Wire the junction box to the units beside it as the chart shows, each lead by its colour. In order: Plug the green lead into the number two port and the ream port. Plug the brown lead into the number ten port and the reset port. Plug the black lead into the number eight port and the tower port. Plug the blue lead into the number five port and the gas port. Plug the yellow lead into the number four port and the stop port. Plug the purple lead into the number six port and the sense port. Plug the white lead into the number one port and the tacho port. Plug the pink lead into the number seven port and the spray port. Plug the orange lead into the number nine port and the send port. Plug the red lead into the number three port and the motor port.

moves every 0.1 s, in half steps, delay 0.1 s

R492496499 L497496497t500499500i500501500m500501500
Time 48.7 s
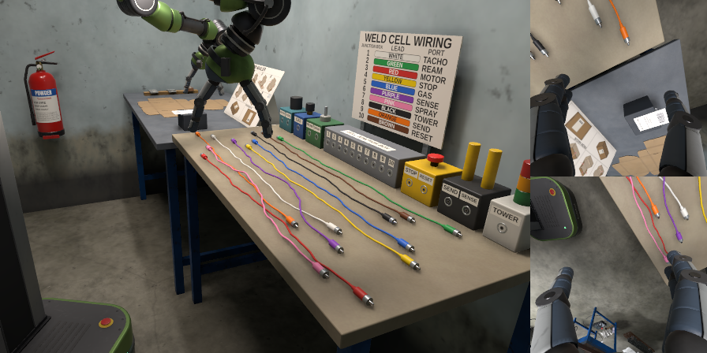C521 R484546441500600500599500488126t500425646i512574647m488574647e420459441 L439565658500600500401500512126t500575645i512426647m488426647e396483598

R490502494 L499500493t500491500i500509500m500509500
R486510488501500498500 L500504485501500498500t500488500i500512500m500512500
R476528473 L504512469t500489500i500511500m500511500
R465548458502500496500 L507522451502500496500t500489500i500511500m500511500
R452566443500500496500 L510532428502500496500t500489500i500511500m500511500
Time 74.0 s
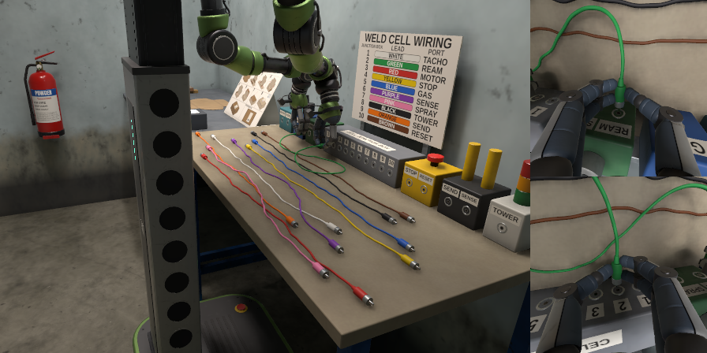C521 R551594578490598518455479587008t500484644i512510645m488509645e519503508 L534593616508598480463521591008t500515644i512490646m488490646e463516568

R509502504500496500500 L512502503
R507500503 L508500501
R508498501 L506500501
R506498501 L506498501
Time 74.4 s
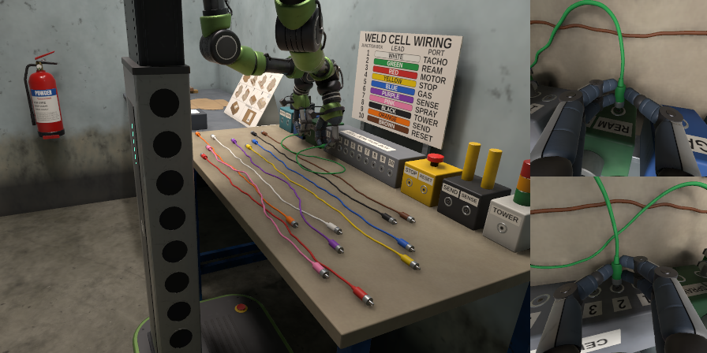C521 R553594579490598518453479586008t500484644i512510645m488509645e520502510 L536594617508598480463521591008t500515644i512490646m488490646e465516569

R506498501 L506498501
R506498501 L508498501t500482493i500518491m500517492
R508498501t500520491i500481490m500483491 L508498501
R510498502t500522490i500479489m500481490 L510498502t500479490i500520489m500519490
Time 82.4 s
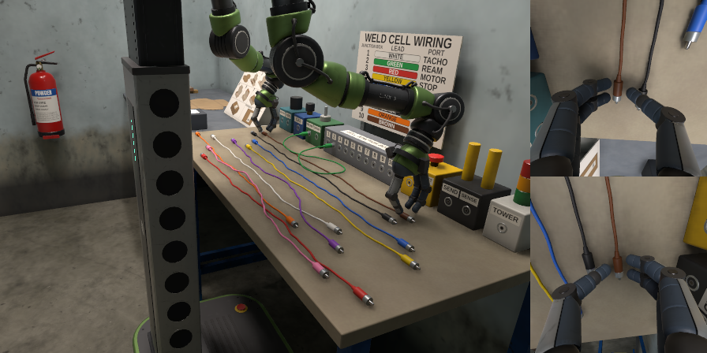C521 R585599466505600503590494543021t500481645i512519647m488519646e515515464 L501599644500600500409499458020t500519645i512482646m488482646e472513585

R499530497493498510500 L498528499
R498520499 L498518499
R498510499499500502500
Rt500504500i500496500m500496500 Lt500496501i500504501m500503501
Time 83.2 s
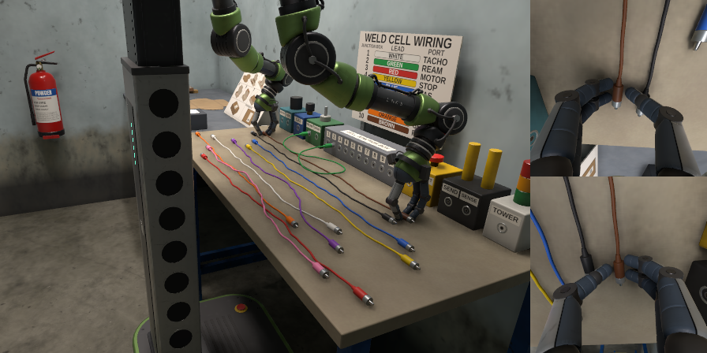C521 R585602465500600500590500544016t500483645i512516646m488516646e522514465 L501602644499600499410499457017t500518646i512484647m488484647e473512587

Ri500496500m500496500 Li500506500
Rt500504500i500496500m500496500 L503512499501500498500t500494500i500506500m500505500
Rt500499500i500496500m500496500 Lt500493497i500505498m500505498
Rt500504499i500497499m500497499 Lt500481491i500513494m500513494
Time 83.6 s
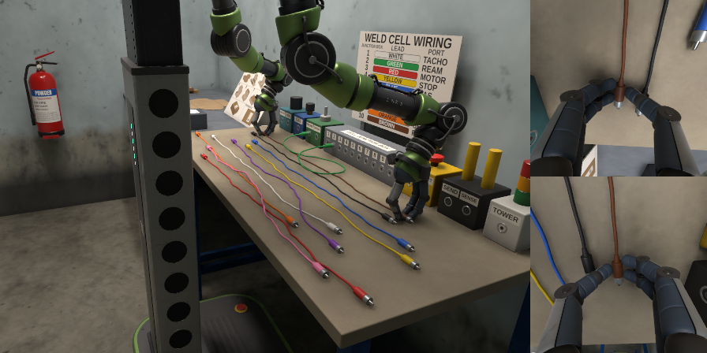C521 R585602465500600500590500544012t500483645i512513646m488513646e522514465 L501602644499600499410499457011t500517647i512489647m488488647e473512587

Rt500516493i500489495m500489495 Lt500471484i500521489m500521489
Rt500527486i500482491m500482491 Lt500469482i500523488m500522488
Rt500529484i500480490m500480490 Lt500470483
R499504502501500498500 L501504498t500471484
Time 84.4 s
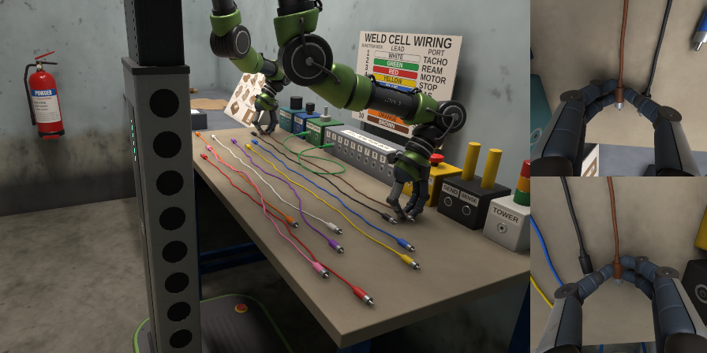C521 R586601466503600501590497544008t500486643i512511645m488511645e520515465 L502600645502600501410502457007t500514644i512490646m488490646e472513586

R498428504512480477500t500518492i500486494m500486494 L527430444509522480500t500478490i500517492m500516493
R499438508509470484500t500519491i500484493m500485493 L543448414507534484500t500475487i500520490m500518491
R503460512502460496500t500522489i500482491m500483492 L557468392503542488500t500473485i500522489m500521489
R506480516496456505500t500518492i500485493m500486494 L565484380501546494500t500471484i500523488m500522489
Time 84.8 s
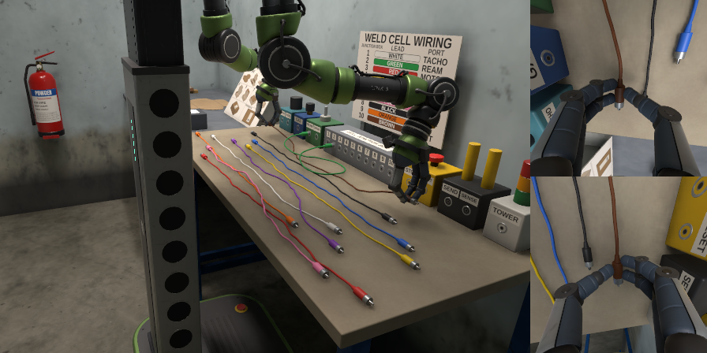C521 R586590467514599509583484553008t500486643i512511646m488511645e509516464 L507590636512599504406513469007t500514644i512490646m488490646e465516574

R506492516491452509500 L568492377500548496500
R503494517491452511500 L567494375500550496500
R502494516489452510500 L565494374500550496500
R499494517489452510500 L564494373498552495500
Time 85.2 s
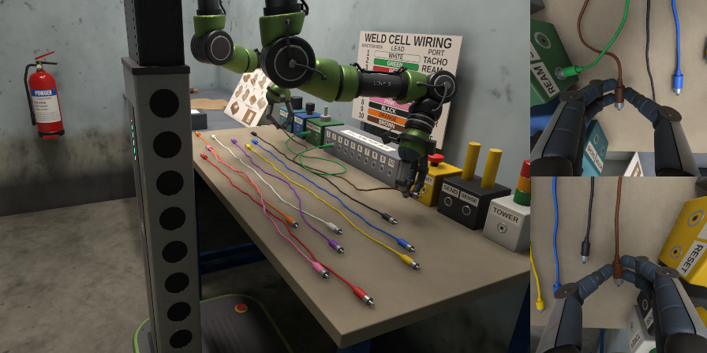C521 R587588469507600507567490573008t500486644i512511646m488511646e511516465 L518588616515599501401515495007t500514644i512490646m488490646e460516566

R499494517490452508500 L564494373498550495500
R501494518491452505500 L564494373498550495500
R502494516492450503500 L567494375498550495500
R502496516495450502500 L567494375496550494500
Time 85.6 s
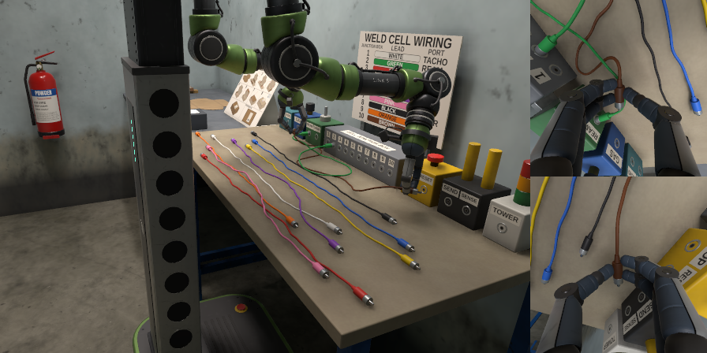C521 R587588472501600503545497589008t500486644i512511646m488511646e512516466 L529587596517599497404517523007t500514644i512490646m488490646e457516564

R501496518497450501500 L567494375494550493500
R499494517498450499500 L567494375494550493500
R499494517498450499500 L565494374493550492500
R499494517498450499500 L565494376493550492500
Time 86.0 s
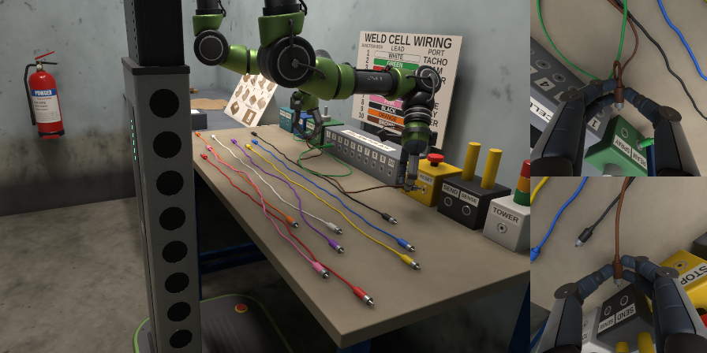C521 R587587475500600501518499598008t500486644i512511646m488511646e510516466 L540586576518598491415520548007t500514644i512490646m488490646e459516565

R499494517500450500500 L566492376493550492500
R500494515500450500500 L566492376493550492500
R500494515501448498500 L566492376491550491500t500477489i500519490m500518491
R502494516501448498500 L564494377491548491500t500481491i500517492m500516493
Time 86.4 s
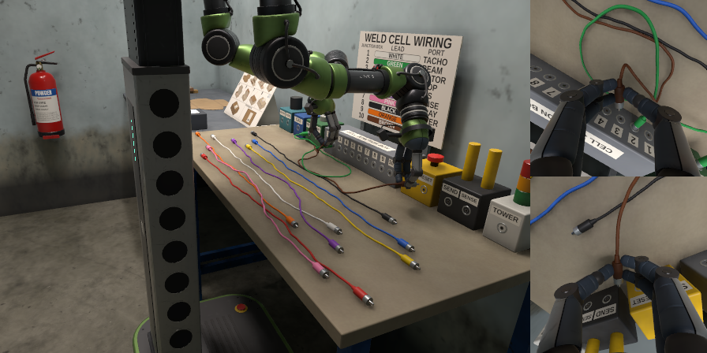C521 R588586478499600500490500600008t500486644i512511646m488511646e507516465 L551585555518597482432525569007t500514644i512490646m488490646e467516563

R501494518501450498500 L563494379490548493500
R504506520500454500500 L559494388490544493500t500477489i500519490m500518491
R518526523500462500500 L553494401491540496500t500475487i500521489m500520490
R525538522500472500500 L541494422493532497500t500472485i500524487m500522488
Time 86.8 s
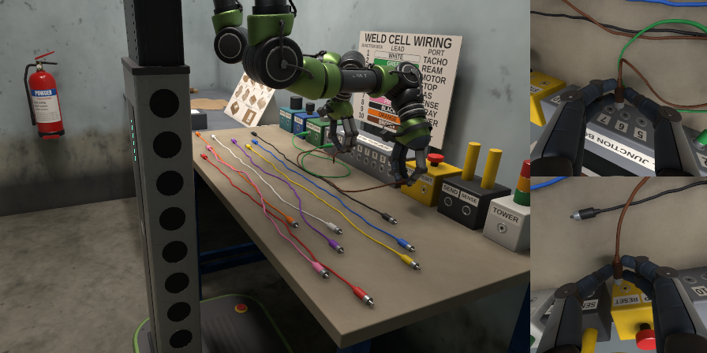C521 R588586480500600500463500593008t500486644i512511646m488511646e503516464 L562585536515595473453531583007t500514644i512490646m488490646e477514559

R527540519 L529494445495522498500
R518532513t500520490i500482491m500483492 L517496466496514498500t500477489i500520490m500519491
R510518507t500523489i500480490m500481491 Lt500481492i500517492m500516493
Rt500518492i500484492m500485493
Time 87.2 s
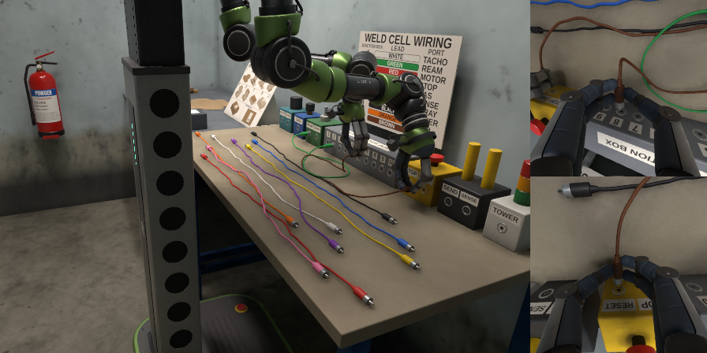C521 R593593483499600500455500589008t500486644i512511646m488511645e507516466 L567584527512594469464533587007t500514644i512490646m488490646e484512556

Rt500517493i500485493m500486494 Lt500480491
hold
hold
hold
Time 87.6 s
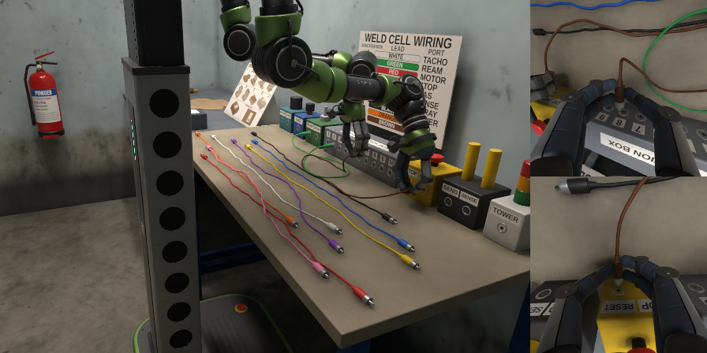C521 R593593483500600500455500589008t500485644i512511646m488511645e508516466 L567584527512594468465534587007t500514645i512490646m488490646e485512555

hold
hold
R497498501
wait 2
R505502504
R512506508
R516506509
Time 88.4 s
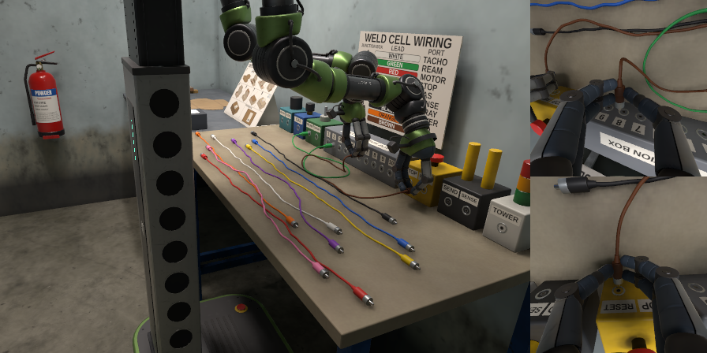C521 R593593484500600500455500589008t500485644i512511646m488511645e508516466 L567584527512594468465534587007t500514645i512490646m488490646e485512555

R514502508
R508500506
R505500504
R505498502
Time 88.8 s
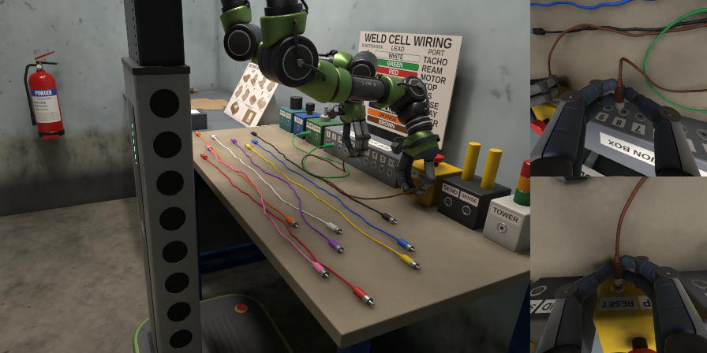C521 R596594485500600500455500589008t500485644i512511646m488511645e511516467 L567584527512594468465534587007t500514645i512490646m488490646e485512555

R505498502
R507498503
R506498505t500520490i500482491m500484492
R508496506t500523489i500480490m500481491 L499500502
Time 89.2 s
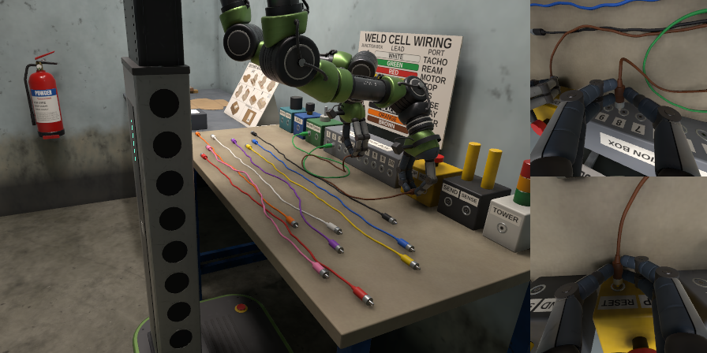C521 R596594485499600500455500589008t500486644i512511646m488510645e512516468 L567584527512594468465534587007t500514645i512490646m488490646e485512555

R511496505t500525486i500478488m500479489
R511496505t500525487
R513496506
R515496507
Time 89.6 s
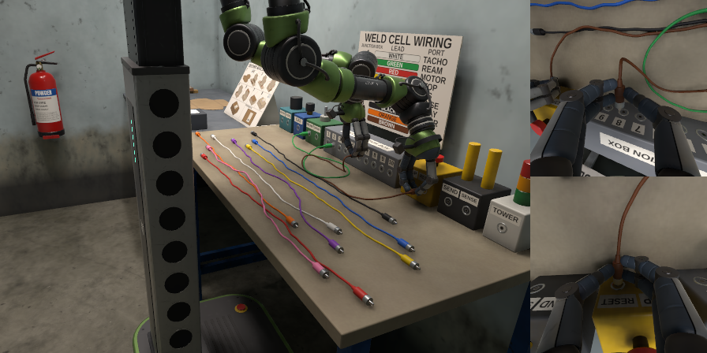C521 R597594485499600500455500589007t500486644i512511645m488510645e513516468 L567584527512594468465534587007t500514645i512490646m488490646e485512555

R516494507
R518494508
R520494509
R522494510
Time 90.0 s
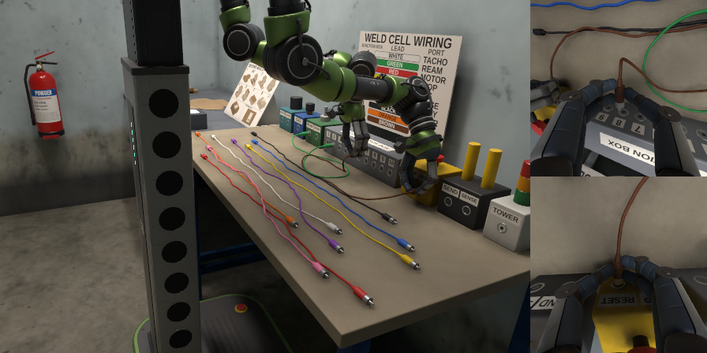C521 R598594486499600500455500589007t500486644i512511645m488510645e514515469 L567584527512594468465534587007t500514645i512490646m488490646e485512555

R517496510
R512496508
R505496504t500526486i500479490m500480490
R499498502
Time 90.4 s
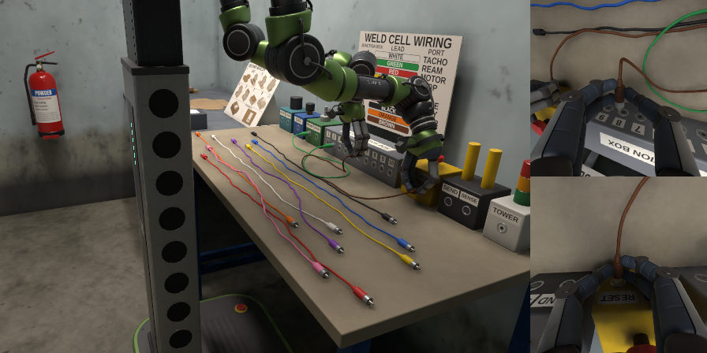C521 R598594486498600500455500589007t500486644i512511645m488510645e515515469 L567584527512594468465534587007t500514645i512490646m488490646e485512555

R496498500
R499498502
R503498503
hold
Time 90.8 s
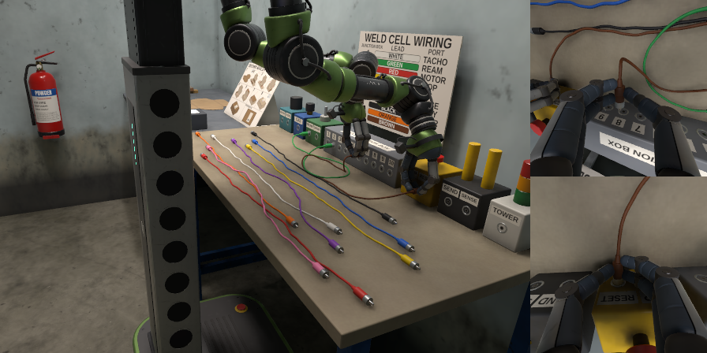C521 R598594486499600500455500589007t500486643i512511645m488510645e514516468 L567584527512594468465534587007t500514645i512490646m488490646e485512555

hold
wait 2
Rt500520490i500484493m500484493
Rt500507497i500494498m500494498
Rt500499500i500501500m500501500
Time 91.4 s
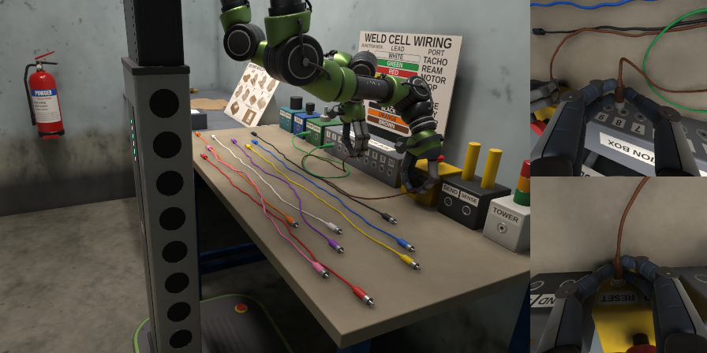C521 R598594486499600500455500589008t500486644i512511646m488511646e514516469 L567584527512594468465534587007t500514645i512490646m488490646e485512555

Rt500498500i500502500m500502500
Rt500498500i500502500m500503500
hold
R497498501m500501500
R494488499 L499498497
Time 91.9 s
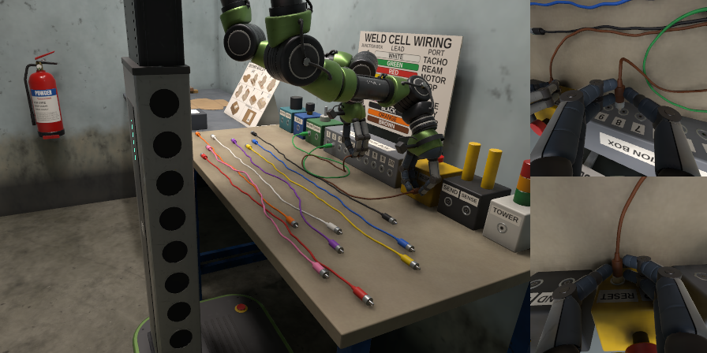C521 R599594486500600500455500589014t500483644i512514646m488514646e514515469 L567584527512594468465534587007t500514645i512490646m488490646e485512555

R488476497 L501498492
R485454489500504500500 L507500484
R482440481500510500500i500503500m500503500 L513502475
R482450468500522500500t500499501i500504500m500504500 L521502463
